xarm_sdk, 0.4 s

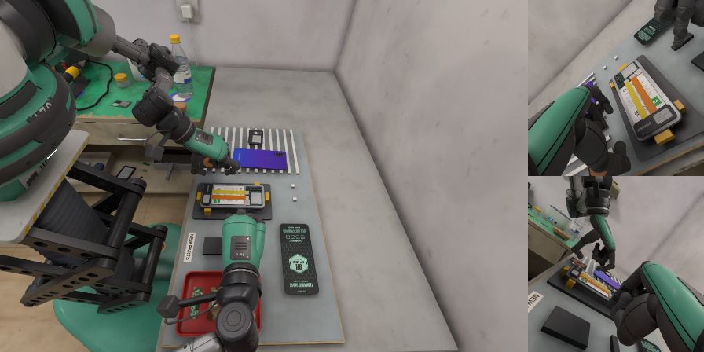R 433 -72 70, -1 64 -77, 1 77 64, 0, tips 21 44 80, 17 48 125, 6 44 74, -10 40 66, -22 39 60. L 372 84 55, 2 3 -100, -100 -1 -2, 29, tips 16 -17 107, 16 -77 107, 6 -44 72, -10 -40 64, -22 -39 58. Base. Camera 457 -335 538, 6 65 -75, 100 -2 6
right.set_servo_cartesian([433.1, -72.3, 69.6, 140.2, -0.6, 180.0])
right.set_gripper_position(0)
right.move_thumb(21.0, 44.1, 80.2)
right.move_index(17.5, 48.3, 124.7)
right.move_middle(6.0, 43.5, 74.2)
right.move_ring(-10.1, 39.9, 66.3)
right.move_little(-22.4, 38.9, 59.6)
left.set_servo_cartesian([372.2, 83.7, 54.7, -179.0, 1.8, -89.5])
left.set_gripper_position(253)
left.move_thumb(15.5, -16.8, 107.1)
left.move_index(16.5, -77.2, 107.5)
left.move_middle(6.2, -43.6, 72.1)
left.move_ring(-10.1, -40.2, 63.9)
left.move_little(-21.6, -39.0, 57.9)
base.move(0.0, 0.0, 0.0)

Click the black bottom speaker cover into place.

right.set_servo_cartesian([400.8, -30.5, 69.0, 140.3, -0.7, 180.0])
right.move_thumb(21.7, 44.3, 80.5)
right.move_index(17.4, 48.3, 125.0)
right.move_middle(6.3, 43.4, 74.0)
right.move_ring(-10.2, 40.0, 66.4)
right.move_little(-22.2, 38.7, 59.8)
left.set_servo_cartesian([412.2, 165.2, 55.3, -179.3, 0.9, -89.5])
left.set_gripper_position(272)
left.move_thumb(15.3, -15.8, 107.1)
left.move_index(15.5, -78.0, 107.8)
left.move_middle(6.2, -43.8, 73.4)
left.move_ring(-10.1, -40.2, 65.7)
left.move_little(-21.4, -39.1, 59.1)
base.move(0.1, 0.1, 0.0)
